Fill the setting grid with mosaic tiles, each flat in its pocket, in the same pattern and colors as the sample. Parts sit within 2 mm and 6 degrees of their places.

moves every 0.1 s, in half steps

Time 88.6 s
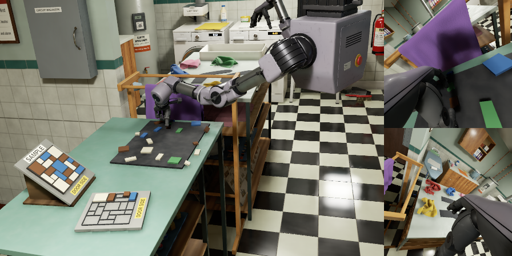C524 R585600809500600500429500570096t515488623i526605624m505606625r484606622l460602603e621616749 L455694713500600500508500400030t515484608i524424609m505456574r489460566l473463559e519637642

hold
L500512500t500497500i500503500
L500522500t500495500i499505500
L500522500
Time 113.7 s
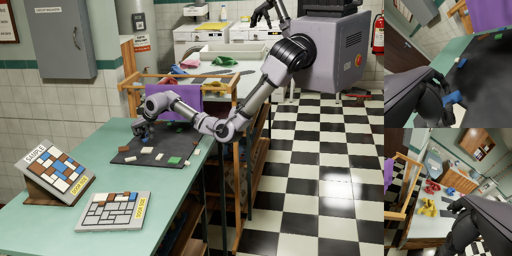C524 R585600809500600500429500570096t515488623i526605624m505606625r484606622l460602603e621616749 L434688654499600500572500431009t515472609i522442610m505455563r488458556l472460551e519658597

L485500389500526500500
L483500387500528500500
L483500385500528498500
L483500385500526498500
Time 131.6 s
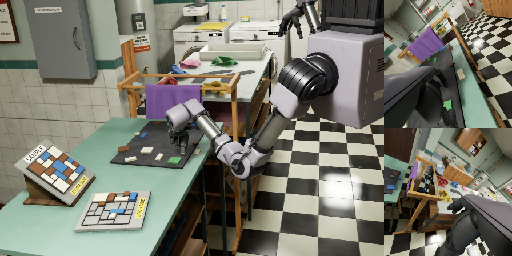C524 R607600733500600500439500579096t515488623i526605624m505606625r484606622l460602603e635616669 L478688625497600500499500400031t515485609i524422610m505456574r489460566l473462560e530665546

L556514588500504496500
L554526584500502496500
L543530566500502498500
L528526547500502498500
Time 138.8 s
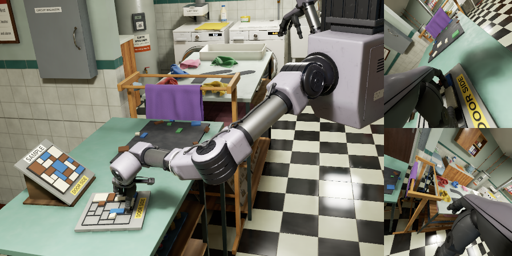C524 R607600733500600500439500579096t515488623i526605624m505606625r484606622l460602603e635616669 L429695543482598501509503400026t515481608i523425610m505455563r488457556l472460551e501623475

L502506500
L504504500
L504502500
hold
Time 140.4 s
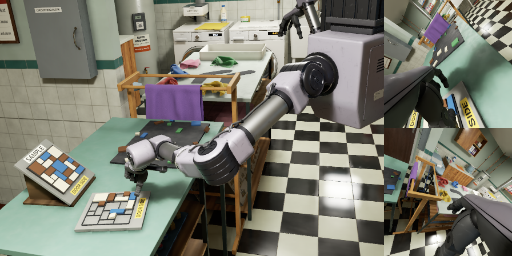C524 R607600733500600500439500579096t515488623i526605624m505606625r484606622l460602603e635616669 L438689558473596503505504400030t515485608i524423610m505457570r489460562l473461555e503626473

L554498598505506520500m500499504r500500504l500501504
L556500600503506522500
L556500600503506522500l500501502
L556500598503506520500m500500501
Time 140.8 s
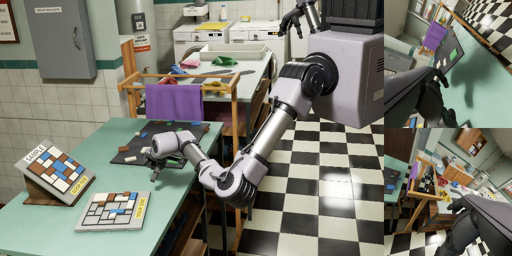C524 R607600733500600500439500579096t515488623i526605624m505606625r484606622l460602603e635616669 L448688577461592506500507400031t515485608i524423610m505456574r489460566l473462559e516653488

L554502596503506520500
L554502596503506520500
L552504592503506520500
L543502574501506516500
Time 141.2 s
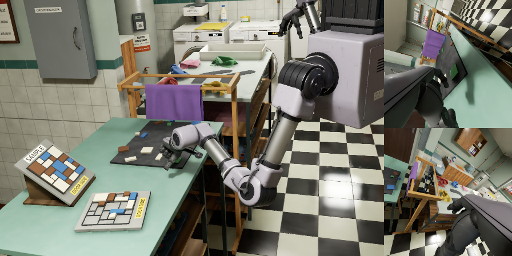C524 R607600733500600500439500579096t515488623i526605624m505606625r484606622l460602603e635616669 L461688600447584511493509401031t515485608i524423610m505456574r489460566l473463559e535670514

L530500551500504510500
L515498525500502506500
L506500510
hold
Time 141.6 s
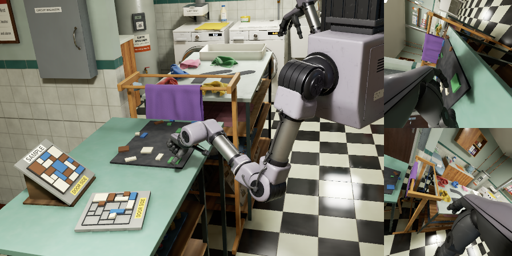C524 R607600733500600500439500579096t515488623i526605624m505606625r484606622l460602603e635616669 L465688607443581512491509401031t515485608i524423610m505456574r489460566l473463559e542673523

hold
B501499500
B505495498
B512486495
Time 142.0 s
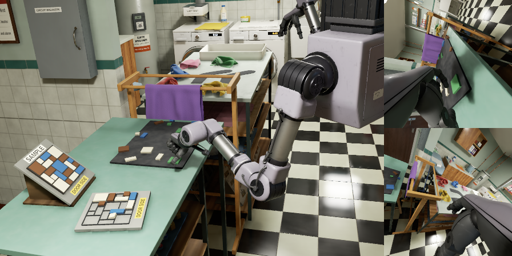C524 R608600735500600500439500580096t515488623i526605624m505606625r484606622l460602603e636616670 L466688609443581512491509401031t515485608i524423610m505456574r489460566l473463559e542673524

B520476491
B528467487
B534460485
B538455483
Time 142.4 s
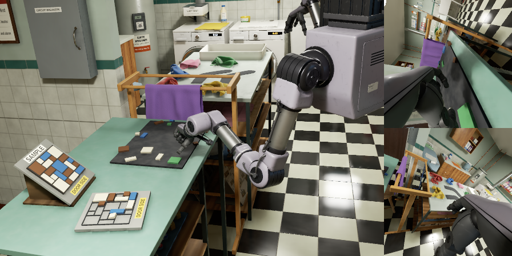C524 R619600754500600500443500582096t515488623i526605624m505606625r484606622l460602603e643616686 L472688634443581515487509401031t515485608i524423610m505456574r489460566l473463559e545673543

B541451482
B541451481
B539454482
B537456483
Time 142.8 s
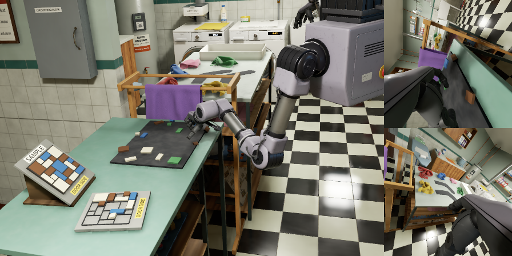C524 R637600780500600500447500585096t515488623i526605624m505606625r484606622l460602603e657616711 L483688668444581518481509402031t515485608i524423610m505456574r489460566l473463559e551673574

B532462486
B525470489
B517480492
B509490496
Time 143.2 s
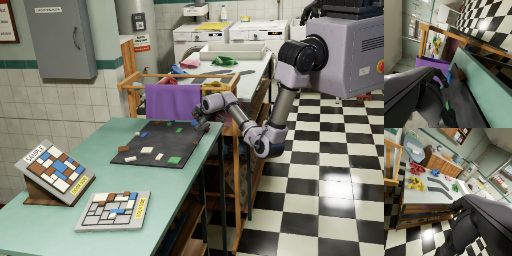C524 R648599794500600500450500586096t515488623i526605624m505606625r484606622l460602603e667616726 L491688687445581519478509403031t515485608i524423610m505456574r489460566l473463559e556673593

hold
hold
hold
hold
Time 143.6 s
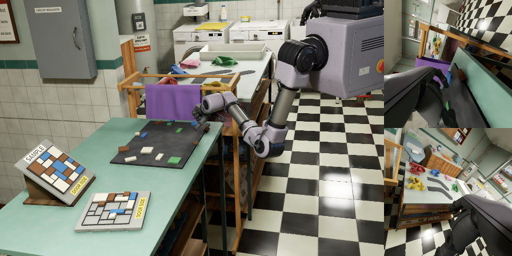C524 R647600794500600500450500586096t515488623i526605624m505606625r484606622l460602603e667616727 L491688687445581519478509403031t515485608i524423610m505456574r489460566l473463559e556673594

hold
L521500523502496506500
L542504548505494512500
L557520560507492514500
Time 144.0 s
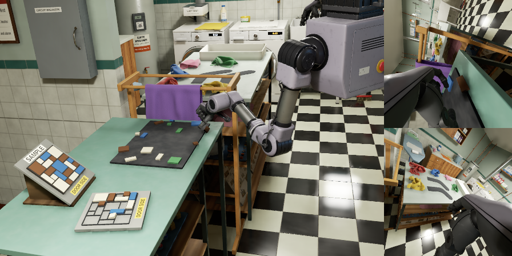C524 R647600794500600500450500586096t515488623i526605624m505606625r484606622l460602603e667616727 L496689694440578520481510402031t515485608i524423610m505456574r489460566l473463559e565674600

L548532552505492514500
L531528533502496508500
L513516513
hold
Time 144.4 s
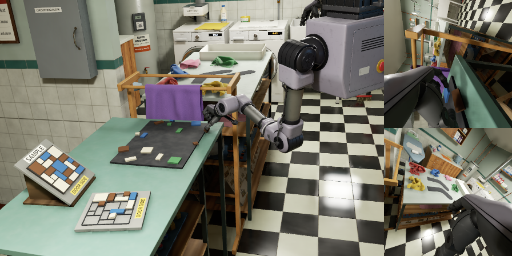C524 R647600794500600500450500586096t515488623i526605624m505606625r484606622l460602603e667616727 L501693699436574519483511402031t515485608i524423610m505456574r489460566l473463559e577674608

hold
hold
hold
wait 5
L504512496502502502500
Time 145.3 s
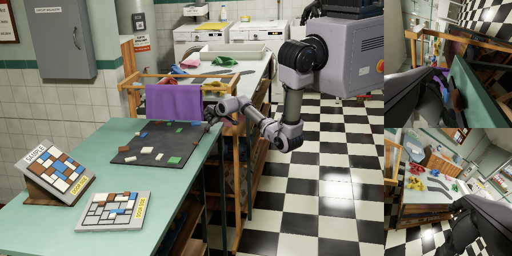C524 R647600794500600500450500586096t515488623i526605624m505606625r484606622l460602603e667616727 L502693699436574519483511402031t515485608i524423610m505456574r489460566l473463559e577674607

L508522494502504502500
L502524496502504500500
L490518504
L490510504
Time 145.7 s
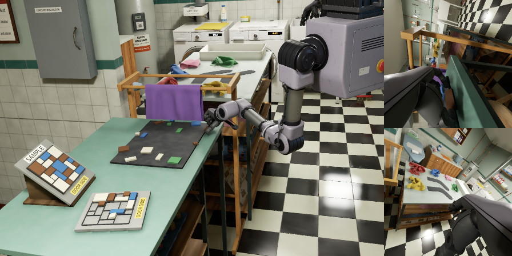C524 R647600794500600500450500586096t515488623i526605624m505606625r484606622l460602603e667616727 L502698699436574522481512403031t515485608i524423610m505456574r489460566l473463559e577675605

L496504500
hold
hold
Lt500498500i500501499
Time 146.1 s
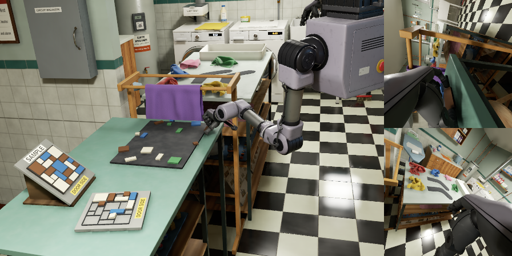C524 R647600794500600500450500586096t515488623i526605624m505606625r484606622l460602603e667616727 L501698699436574522481512403031t515485608i524423610m505456574r489460566l473463559e576675605

Lt500495500i499504499
hold
Li500502500
Lm500500499
Lt501494499i500505499m500500497r500499498l500500498
Lt501492499i500507498r500500497
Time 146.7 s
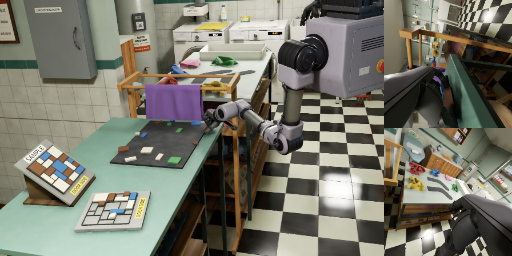C524 R647600794500600500450500586096t515488623i526605624m505606625r484606622l460602603e667616727 L501698699436574522481512403027t515482608i524424610m505456573r489460565l473463559e576675605

Lm500500497l500500497
Li500507498m500500497r500500497
Lm500500497r500500497l500500498
Lm500500497l500500498
L500498500t501493498m500500497r500500497l500500498
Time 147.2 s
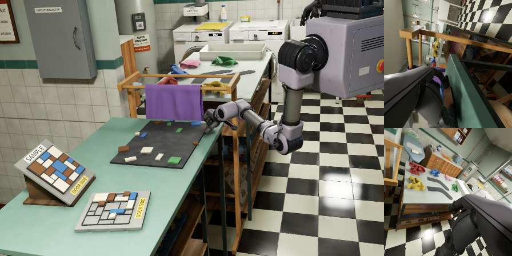C524 R647600794500600500450500586096t515488623i526605624m505606625r484606622l460602603e667616727 L501698699436574522481512403025t515481609i523425610m505456568r489460560l473463555e576675605

L500490500
L498480500m500500497r500499497l500499498
L486472495500502500500
L469466485500504498500m500500497l500499498
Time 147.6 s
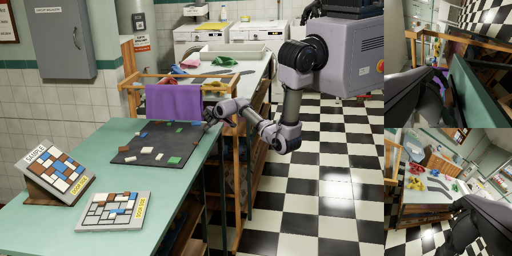C524 R647600794500600500450500586096t515488623i526605624m505606625r484606622l460602603e667616727 L499694698436574523480512403025t515480608i523425610m505456565r488459557l473462553e575675605

L457466474500506496500t501494499m500499498r500499499l500499498
L449466466500508496500
L446478458498510494500
L448490452496510492500r500499499l500499499
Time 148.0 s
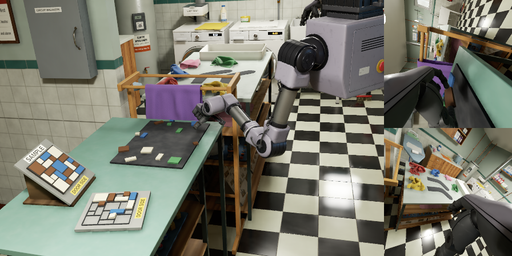C524 R647600794500600500450500586096t515488623i526605624m505606625r484606622l460602603e667616727 L488688691441576526474512404025t515480608i523425610m505455563r488458556l472461551e559673596

L448496448494508492500
L448498446494508494500
L446498444492508492500
L445500438492508492500
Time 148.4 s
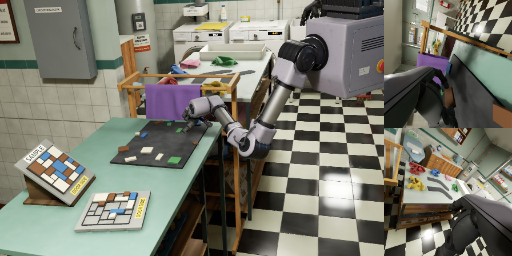C524 R647600794500600500450500586096t515488623i526605624m505606625r484606622l460602603e667616727 L477688678446581525469508405025t515480608i523425610m505455563r488457556l472460551e540667581

L445500434492506492500
L445500428490506492500
L441498422488506491500
L442498418487504489500
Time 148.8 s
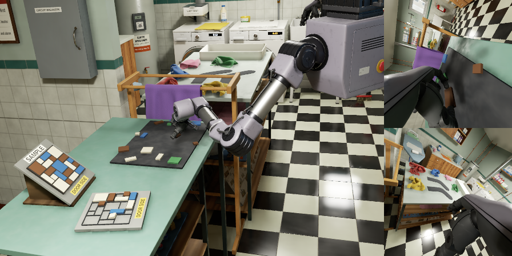C524 R647600794500600500450500586096t515488623i526605624m505606625r484606622l460602603e667616727 L465688662452586520465503406025t515480608i523425610m505455563r488457556l472460551e524652565

L444498412486502489500
L448498410485502487500
L452498408487500485500
L456498402487498483500
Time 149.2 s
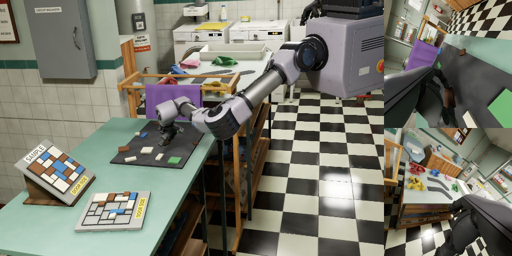C524 R647600794500600500450500586096t515488623i526605624m505606625r484606622l460602603e667616727 L454688642461591511465497406025t515480608i523425610m505455563r488457556l472460551e511630553

L462500402487498483500
L466500403487498481500
L472500407489498480500
L478498411491496478500
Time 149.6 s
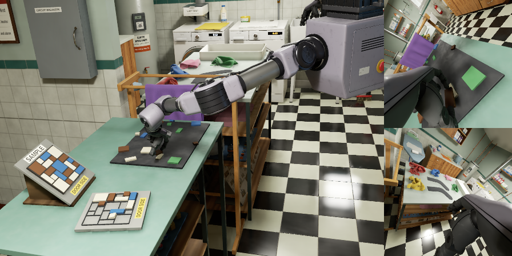C524 R647600794500600500450500586096t515488623i526605624m505606625r484606622l460602603e667616727 L447688621473596503466494406025t515480608i523425610m505455563r488457556l472460551e504607549

L482498415491496478500
L489498420493496478500
L493498426497494478500
L493500428497494478500
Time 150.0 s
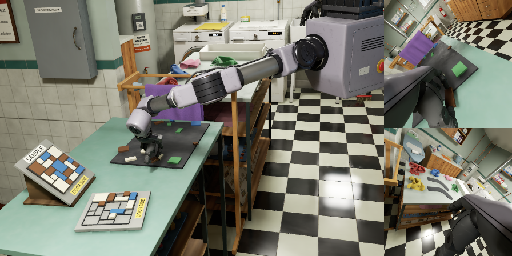C524 R647600794500600500450500586096t515488623i526605624m505606625r484606622l460602603e667616727 L445688604488599499469496405025t515480608i523425610m505455563r488457556l472460551e502599550

L495502434499496480500
L498502442499496482500
L496500454499498486500
L497500470500498490500
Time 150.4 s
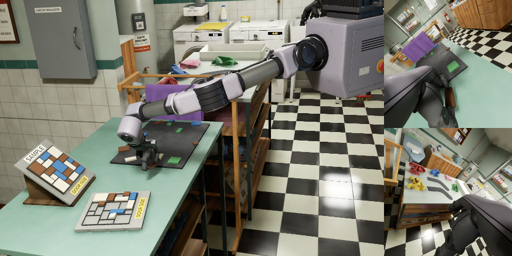C524 R647600794500600500450500586096t515488623i526605624m505606625r484606622l460602603e667616727 L444688593500600500470500405025t515480608i523425610m505455563r488457556l472460551e504605550

L499500486
hold
hold
hold
B502502503
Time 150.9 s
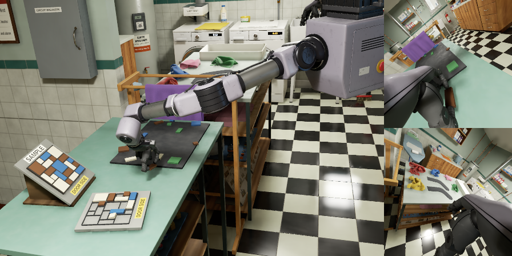C524 R647600794500600500450500586096t515488623i526605624m505606625r484606622l460602603e667616727 L444688592501600499471499404025t515480608i523425610m505455563r488457556l472460551e504606550

B510508513
B520517527
B531526540
B539533550
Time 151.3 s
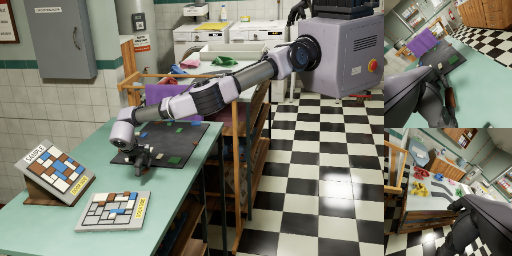C524 R625600798500600500444500583096t515488623i526605624m505606625r484606622l460602603e649616733 L437688582501600499478499403025t515480608i523425610m505455563r488457556l472460551e499606544

B544538558
B546540561
B546539560
B545538559
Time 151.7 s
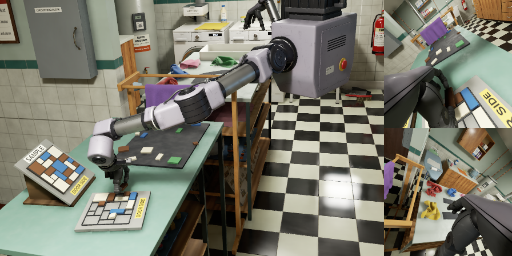C524 R567600801500600500430500571096t515488623i526605624m505606625r484606622l460602603e602616741 L420688555501600499495500400025t515480608i523425610m505455563r488457556l472460551e488606529

B539533553
B531526542
B523519531
B512510516
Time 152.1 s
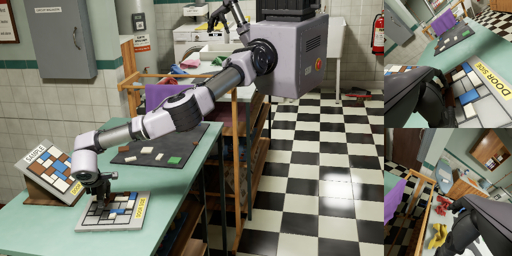C524 R524600797500600500421500561096t515488623i526605624m505606625r484606622l460602603e567616742 L411687534501600500509500400025t515480608i523425610m505455563r488457556l472460551e482606517

hold
hold
hold
hold
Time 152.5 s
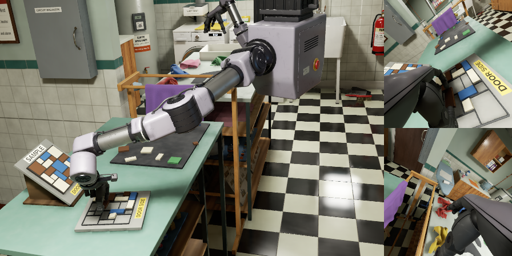C524 R522600796500600500421500561096t515488623i526605624m505606625r484606622l460602603e566616742 L411688533501600500509499400025t515480608i523425610m505455563r488457556l472460551e482606516

hold
hold
L498518494
L498534492
